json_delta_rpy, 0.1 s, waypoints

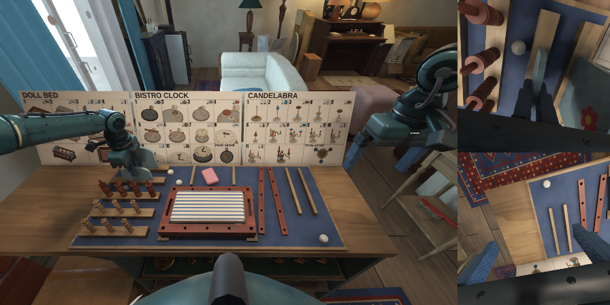R 401 -331 265, 0 -1 -100, 2 100 -1, 110. L 557 335 77, 0 0 -100, 100 0 0, 7. Base. Head 0 41. Camera 113 0 558, 75 0 -66, 0 -100 0

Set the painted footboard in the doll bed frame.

{"right": {"position": {"x": 0.2, "y": 0.1, "z": 0.6}}, "left": {"position": {"x": 0.0, "y": -10.0, "z": 40.0}, "grip": 0.00}, "base": {"forward": -0.6, "left": 0.4, "turn_left": 0.0}, "head": {"pan": -0.1, "tilt": -0.1}}
